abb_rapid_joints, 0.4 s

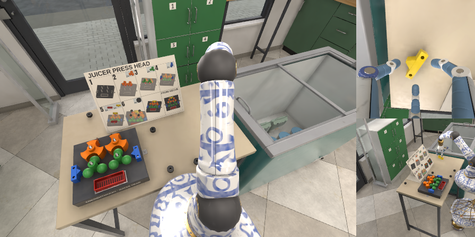R joints 17 43 -19 81 15 58 -107, 531 -265 62, -1 0 -100, 38 92 -1, 74, tips 0 -44 147, 39 23 147, -39 22 146. Torso joints 524. Base. Head -21 51. Camera 12 124 693, 59 -22 -78, -35 -94 0
MoveAbsJ [16.8,43.3,-19.4,81.5,15.0,58.3,-106.8], vmax, fine, tool0;
g_MoveTo 73.6;
Set_thumb [0.0,-44.5,146.8];
Set_index [39.0,22.6,146.6];
Set_middle [-39.0,22.2,146.2];
Set_torso [524.2];
Set_base [0.0,0.0,0.0];
Set_head [-20.6,51.0];

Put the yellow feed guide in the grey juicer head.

MoveAbsJ [16.8,43.5,-19.3,81.7,15.1,57.6,-106.7], vmax, fine, tool0;
Set_thumb [0.0,-43.9,146.5];
Set_index [39.0,22.8,146.5];
Set_middle [-39.0,22.3,146.1];
Set_base [0.0,0.2,0.0];
